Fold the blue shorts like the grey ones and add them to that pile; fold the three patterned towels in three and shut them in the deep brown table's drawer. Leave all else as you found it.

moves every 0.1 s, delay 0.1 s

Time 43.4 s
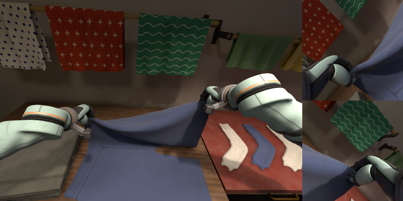C532 R549563343499594534498466594000t515538602i519549605m504546604e614563285 L446587341500594534501534406001t516464602i519449605m503451605e388565258 E486517

Re497497492 L500498498e506489492
Re497496491 Le507488492
R500498498e498495490 Le507487492
Re498494490 Le507487493
R500498498e497494491 Le507488494
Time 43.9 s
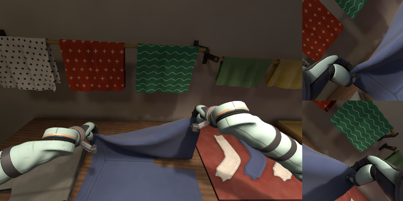C528 R547579352499594534498466594000t515538602i519549605m504546604e611575289 L444602350500594534502534406001t516464602i519449605m503451605e389573262 E486517

Re498494493 L499498499e506490495
Re498495495 L499498499e505493496
Re498496496 Le505495498
R499496499
Re498498498 L500496498e503496499
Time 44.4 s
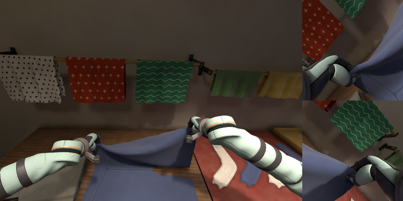C526 R545588357499594534498466594000t515538602i519549605m504546604e609581290 L442612355500594534502534406001t516464602i519449605m503451605e390578264 E486517

Le502496499
hold
R500498498
hold
hold
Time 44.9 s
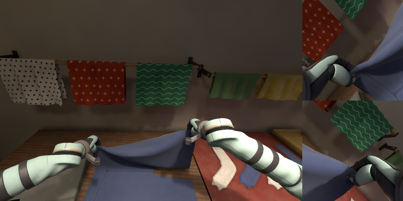C526 R545590358499594534498466594000t515538602i519549605m504546604e609583290 L442613356500594534502534406001t516464602i519449605m503451605e391578265 E486517

hold
hold
R499497500 L498498499 B499500499
R496497503 L496498500500499500500 B498501497
R494497505501499500500 L494497501500498500500 B496502494
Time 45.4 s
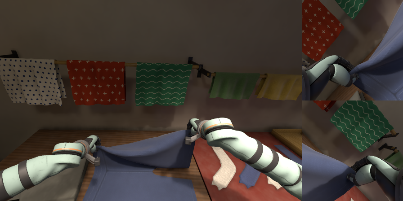C526 R545590359499594534498466594000t515538602i519549605m504546604e609582290 L441614356499594534502534406001t516464602i519449605m503451605e391578264 E486517

R492497507501498500500 L492497502 B494503492
R490497509500497500500 L490497501501498500500 B492503490
R487497511500497500500 L488497502501497500500 B491504487
R485498513500497500500 L486498503500497500500 B489505485
R484498515501497500500 L484498504500497500500 B488505484
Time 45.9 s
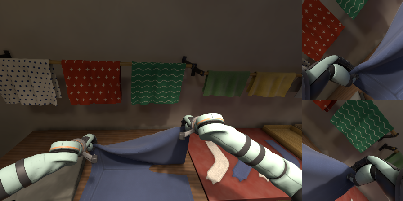C526 R539590365498594534494466594000t515538602i519549605m504546604e604584295 L436613358498594534506534406001t516464602i519449605m503451605e390578264 E486517

R483497516501497500500 L483497504500496500500 B487505483
R481497517500496500500 L482497504500496500500 B486506482
R480497517501496500500 L482498504500496500500 B486506481
R480497517501496500500 L482498504501496500500 B486506481
R480498517500496501500 L482498504501496500500 B486506481
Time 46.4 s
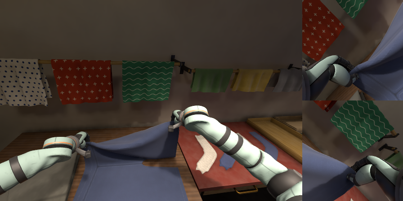C526 R529590375496594534487466593000t515538602i519549605m504546604e594584303 L427613361496594534513534407001t516464602i519449605m503451605e389577263 E486517

R480498516501496501500 L482498503500496500500 B486506481
R481498515501496500500 L483498502500496501500 B486506481
R482497514501497500500 L484498502500497501500 B487506483
R484497512501497500500 L485498502500497500500 B489505485
R485498511500497500500 L486498502500497500500e499496501 B490504486
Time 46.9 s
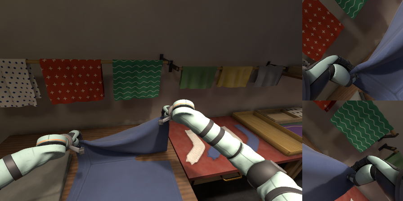C526 R518590384494594533481466592000t515538602i519549605m504546604e583583308 L417613363493594533519534408001t516464602i519449605m503451605e388577262 E486517

R487499510500498501500 L489498502500498500500e499496501 B491504488
R490498507501498501500 L492497501501498500500e500498500 B493503490
R492497504 L494497500501498500500 B495502492
R496498503 L496498499 B496502495
R498498501500499500500
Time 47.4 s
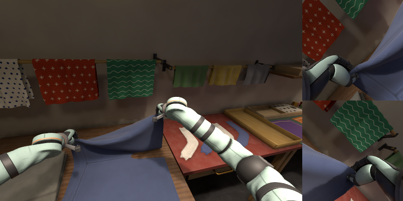C526 R512590389492594533478466591000t515538602i519549605m504546604e577582310 L412613365492594534522534409001t516464602i519449605m503451605e387575262 E486517

hold
hold
hold
hold
R501498498
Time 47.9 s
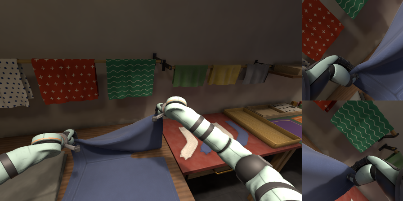C526 R512590389492594533477466591000t515538602i519549605m504546604e576582310 L412613364492594533523534409001t516464602i519449605m503451605e387575261 E486517

hold
hold
hold
E503506
E513527
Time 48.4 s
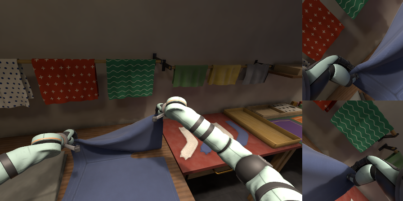C526 R512590389492594533477466591000t515538602i519549605m504546604e577582310 L412613364492594533522534409001t516464602i519449605m503451605e387575261 E486517

E529558
E542585
E548595
E542584
E527554
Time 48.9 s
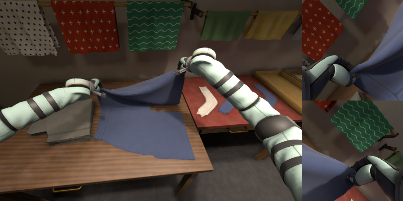C547 R540582388498594534493466594000t515538602i519549605m504546604e590574298 L437606381498594534506534406001t516464602i519449605m503451605e395567284 E496538

hold
hold
hold
hold
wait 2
R500498492 L500498494
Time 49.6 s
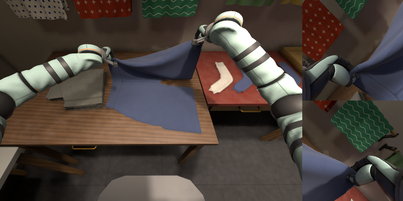C555 R551580386500594534500466594000t515538602i519549605m504546604e594572294 L448603386500594534500534406001t516464602i519449605m503451605e398565292 E500546

R500498485501500500500 L500498489501500500500
R500497478502500500500 L499499484502499500500
R500498472503500500500 L499499481503499500500
R499499469 L499500481
R499500469502500500500 L500501481502500500500t502473484
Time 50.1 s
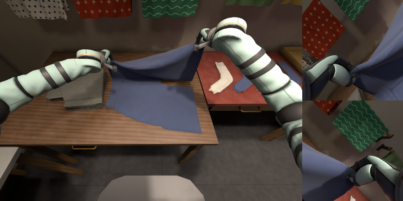C555 R551580378500593537500463593000t515538602i519549605m504546604e599575289 L447603380500593537501537407001t516464602i519449605m503451605e395567289 E500546

R499502469502500500500 L499503482502500500500
R500503469 L499504483502500500500
R500505469501500500500 L499504484
R499507469502500500500 L499505485501500500500
R499508470 L499506485502500500500
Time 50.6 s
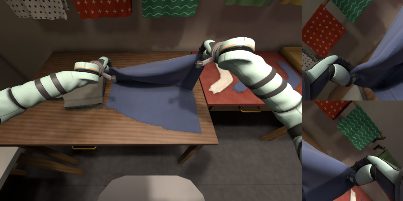C555 R551582361500591540500460591000t515538602i519549605m504546604e606580281 L447606371500592540501540408001t516464602i519449605m503451605e390570284 E500546

R499509471501500500500 L499506485502500500500i498525488e495504493
R499510472502500500500 L499507486502500500500e496503494
R499511473 L499507487t502473484m501512494
R500513474501500500500e508508483 L499508487501500500500
R500516474502500500500e508508481 L499508487502500500500
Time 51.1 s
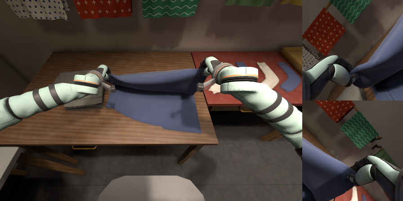C555 R550588346500590544500456590000t515538602i519549605m504546604e611586271 L447610364500590543501543410001t515464602i517449606m503451605e387573279 E500546

R499518475 L499508488502500500500
R499519476501500500500 L499509489502500500500
R499520477 L499510489
R499520478501500500500 L499510489501500500500
R500520480502500500500 L499510490502500500500
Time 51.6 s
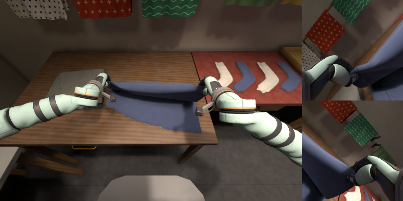C555 R550599333500589546499454589000t515538602i519549605m504546604e614592259 L446616358500589546500546411001t515464602i517449606m503451605e385577275 E500546

R500522482 L499510491
R499523483501500500500e503506481 L498511491501499500500
R499524484502500500500e502505482 L498511491502499500500
R500523486 L499510492
R500520488501500499500 L499509494501500500500t503472483
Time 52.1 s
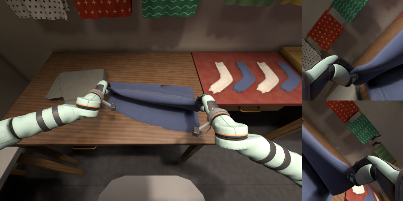C555 R549612324499587549500451587000t515538602i519549605m504546604e616597248 L445623354500587549501549413001t515464602i517449606m503451605e384582271 E500546

R500515492 L499506496
R500510494 L500504497501500500500
R500504497
hold
R500499499
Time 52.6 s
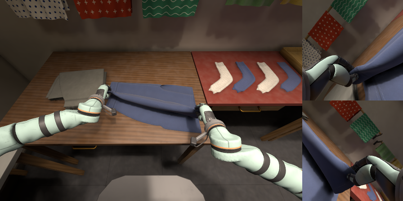C555 R549620320500587550499450587000t515538602i519549605m504546604e615599242 L445626352500586550501550414001t515464602i517449606m503451605e384584269 E500546

hold
hold
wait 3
R500493503 L499496501
R500487509 L500494504
R501481515e500493518 L501491508499500500500
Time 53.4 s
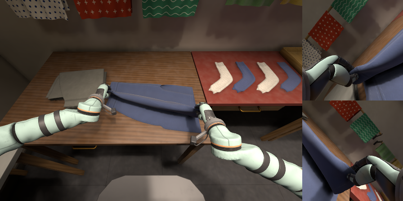C555 R549618321500587550499450587000t515538602i519549605m504546604e615599243 L445625353500586550501550414001t515464602i517449606m503451605e384584269 E500546

R501477520499500500500 L501488512
R501475523 L500486513499500500500e503489512
R501475523 L500487512
R501475523499500500500 L501487513499500500500
R501475523 L501486513499500500500
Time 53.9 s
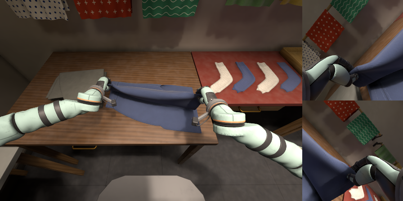C555 R549606333500588548499452588000t515538602i519549605m504546604e614595255 L446620359500587549500549413001t515464602i517449606m503451605e386580274 E500546

R501476524e497487525 L501486513499500500500
R501476524499500501500 L501487513499500500500
R501476525498500500500 L501487514498500500500
R501476525498500500500 L501487515498500500500
R501476525498500500500 L500487515498500500500
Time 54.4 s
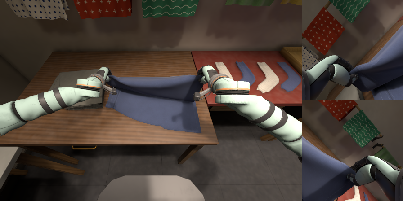C555 R550594347500589545499455589000t515538602i519549605m504546604e612588268 L446614367500589546500546411001t515464602i517449606m503451605e388576279 E500546

R501476525498500500500 L500487515498500500500
R501478526498500500500 L501487515498500500500e508488513
R501480527498500500500 L501488515497500500500
R502483528497500500500 L501489515497500500500
R502487528497500500500 L501490514497500500500
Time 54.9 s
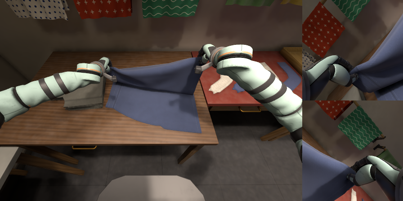C555 R550583363500592540499460592000t515538602i519549605m504546604e607580280 L447608376500591541500541409001t515464602i517449606m503451605e391570285 E500546

R501489526497500501500 L501491513496499500500
R501492523497500500500 L501493510496499500500
R501494518498500500500e491489512 L501494507497500500500
R500496512499500500500 L500495504
R500497505 L500497501499500500500
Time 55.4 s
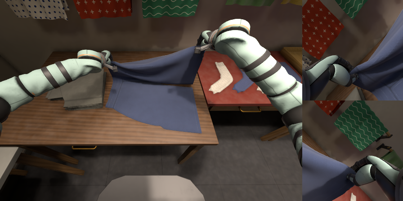C555 R551579376500594534499466594000t515538602i519549605m504546604e601573288 L447605382500594535501535406001t515464602i517449606m503451605e396566290 E500546

R500498500500500500500
hold
hold
hold
hold
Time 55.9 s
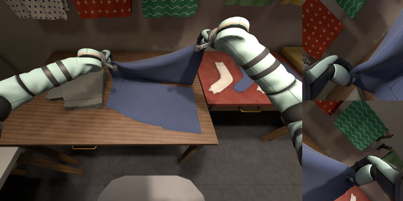C555 R551579377500594534499466594000t515538602i519549605m504546604e600573290 L447605383500594534501534406001t515464602i517449606m503451605e396565291 E500546

R501499499
hold
hold
hold
hold
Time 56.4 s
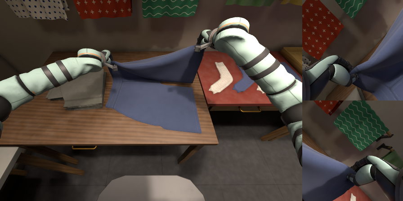C555 R551580377500594534499466594000t515538602i519549605m504546604e600573289 L447605383500594534501534406001t515464602i517449606m503451605e396566291 E500546

hold
hold
hold
hold
hold
hold
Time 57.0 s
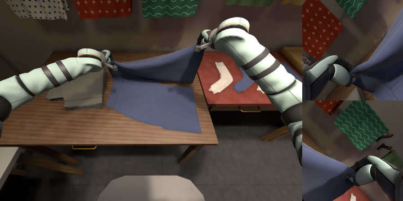C555 R551580377500594534499466594000t515538602i519549605m504546604e600573289 L447605383500594534501534406001t515464602i517449606m503451605e396566291 E500546

hold
hold
R500503499 L500499498501500500500
R500509498501500500500 L500501497
R500514496502500500500 L499504496501500500500
R500517493502500500500 L499506494502500500500
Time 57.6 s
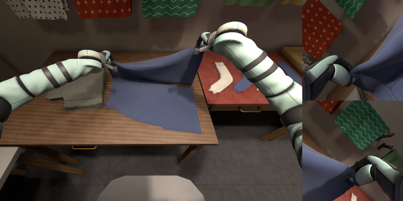C555 R551583377500594535499465594000t515538602i519549605m504546604e601574289 L447606382500594535501535406001t515464602i517449606m503451605e396566290 E500546

R500515486502500500500 L499506491
R499512479502500500500 L500506489502500500500
R499512477502500500500 L499508488502500500500
R499513479502500500500 L499508488502500500500
R500513481502500500500 L499509487502500500500
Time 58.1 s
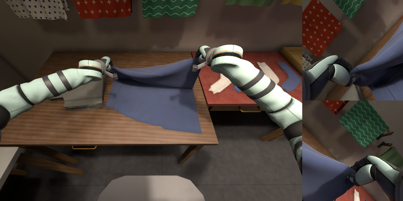C555 R551591369500592538499462592000t515538602i519549605m504546604e604581282 L447610378500592538500538408001t515464602i517449606m503451605e394570287 E500546

R500514481502500500500 L500509487502500500500
R500515481502500500500 L500509487503500500500e496507494
R500515481502500500500 L499509486
R499515481502500500500 L499508486502500500500
R499514481502500500500 L499508487502500500500
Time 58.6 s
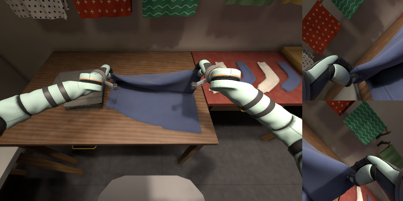C555 R551600358500590543499457590000t515538602i519549605m504546604e608588273 L447616371500591542500542409001t515464602i517449606m503451605e391574283 E500546

R499515481502500500500e505507485 L499508488502500500500
R500515481 L500507488502500500500
R500515481501500500500 L500507489
R499515482 L500507489502500500500
R498514482502500500500 L499507490
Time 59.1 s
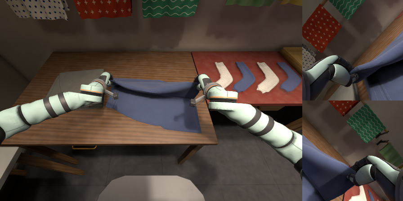C555 R551609348500589545499455589000t515538602i519549605m504546604e610593264 L447621365500589545500545411001t515464602i517449606m503451605e389579279 E500546

R499515481 L499507490501499500500
R499515481501500500500 L500506490502500500500
R500515481502500500500 L500507490502500500500
R500515481 L499507490
R499515482501500500500 L499506490501500500500
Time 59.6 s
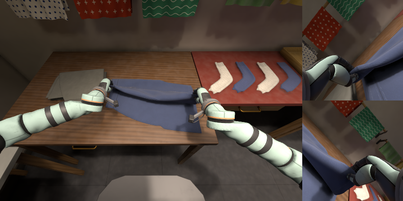C555 R550618338500588548499452588000t515538602i519549605m504546604e611599254 L446626360500588548501548412001t515464602i517449606m503451605e388583274 E500546

R499515482e502504486 L499506490e498503496
R499515482 L499507490501500500500e499503496
R500515482501500500500 L499507491
R500515482 L499506491
R499514483 L500505491
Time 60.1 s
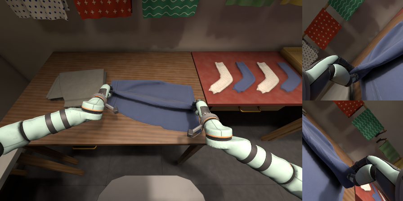C555 R550628329500587550499450587000t515538602i519549605m504546604e612602245 L446631355500587549500549413001t515464602i517449606m503451605e387585271 E500546

R499511485 L500505492501500500500
R500508489 L499504494
R500505493 L499501496
R500502496 L500500498
hold
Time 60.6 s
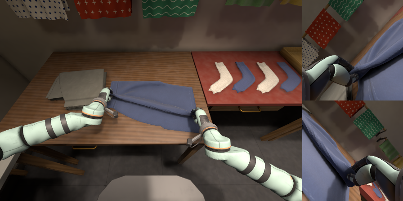C555 R550633323500587550499450587000t515538602i519549605m504546604e612604238 L446633353500587550500550413001t515464602i517449606m503451605e386588269 E500546

hold
hold
R500499499501500500500
Rt502526485i498479490m500491496 Lt502473485
R500498499500500500500t501520490i498483493m500493497 Lt502475486i500524489m501511495
R500498499499500500500t501518491i498484493m500494497 L500498499499500500500i500523489m501510495
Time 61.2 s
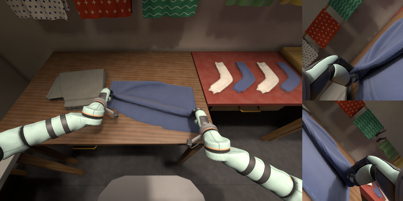C555 R550634323500587550500450587000t515538602i518549605m504546604e612604238 L446633353500587550500550413001t515464602i517449606m503451605e387588269 E500546

Rt500512494i499488495m500496498 Lt501482491i500519492m501508496
R500498499498500500500t499501499i501495498m500501500 L499498499499500500500t499497499i501508497m501502499
R501498498t498491502i502502500m500506501 L499498498498500500500t498508502i501500499m501498500
R501498497498500500500t498491502i501501500m500505501 L500498498498500500500t497509502
R500499497498500500500t498487501i501505500m500508500 L500498497498500500500t497512502i500496500m500495500
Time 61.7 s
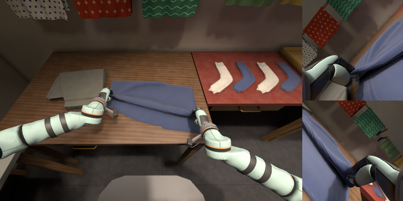C555 R550633322500588547499453588004t514533604i517550605m504549605e612603238 L446633352500588547500547412006t514468604i517450605m503450605e386587269 E500546

R500499497498500500500t499493500i500502500m500503500 L500498497t498508501i501497500m500497500
R500498497498500500500t500493500i500506500m500506500 L500498497498499500500t499507500i500495500m500495500
R500498497t500498500i500503500m500502500 L500498496t500501499i500498500m500498500
R500498496498500500500t500496500i500506500m500505500e502498503 L501498496498500500500t501503499i500495500m500495500
R500498495t500498500i500503500m500503500e502498503 L500498496t501501500i500497500m500498500
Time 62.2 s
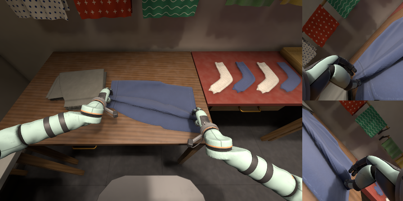C555 R550633321500590544499456590020t513523604i518555605m504555605e612603238 L446633351500590544501544410021t512478604i518445605m504444605e386586269 E500546

R500499495498500500500t500495500i500506500m500506500 L500499495498500500500t501505500i500494500m500494500
R500499494498500500500t500497500i500502500m500502500 L500499494497500500500t500502500i500497500m500497500
R500498494496500500500t500495500i500505500m500505500 L500498494496500500500t500505500i500495500m500495500
R500498492494500500500t500497500i500502500m500502500 L500498492495500500500t500502500i500498500m500498500
R500498485490500500500t500496500i500504500m500504500 L500498486492500500500t500504500i500496500m500496500e496490502
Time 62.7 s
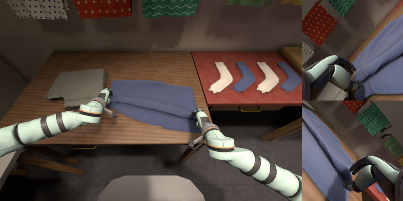C555 R550633318499592539499461592031t512518604i518562605m504561605e613602238 L446633348500592539501539408031t513482604i518438605m503438605e385585269 E500546

R500498478487500500500i500502500 L500498480489500500500i500498500m500498500
R500498476486500499500t500497500i500503500m500503500 L500498478487500500500t500503500i500497500m500497500
R500498478486500499500t500497500 L500497479487500500500t500503500
R501496484486500500500i500502500m500502500e500499507 L501495483488500500500t500503500i500498500m500498500
R502494490486500500500t500497500i500502500m500502500e500498513 L500493487488500500500i500498500m500498500
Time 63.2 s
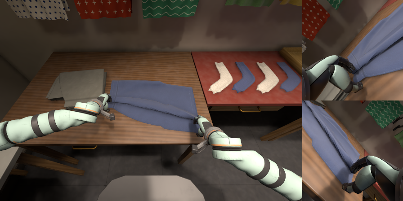C555 R550633307500599515499485599039t512513604i518565605m503565605e613602237 L446633337500598519501519402039t513486604i518435605m503435605e382580269 E500546

R502492495487500500500i500502500m500502500e499498515 L500490492489500500500t500502500i500498500m500498500
R502489497489500500500i500502500m500502500 L500487495490500500500t500502500i500498500m500498500
R503490498491500500500 L500488496493500500500
R502493499494500500500 L500490497495500500500
R501495499
